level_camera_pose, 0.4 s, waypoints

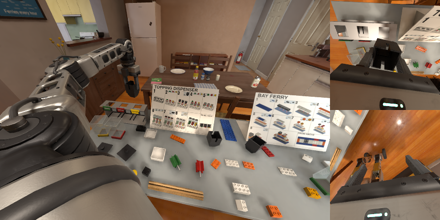R 347 320 -107, 0 100 0, 71 0 -71, 110. L -194 290 599, 0 100 -1, 93 0 -36, 57. Base. Head 45 38. Camera 580, 0 61 79, 100 0 0
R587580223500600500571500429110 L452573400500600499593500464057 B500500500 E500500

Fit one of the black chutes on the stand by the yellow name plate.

L451593404500600500598500482047
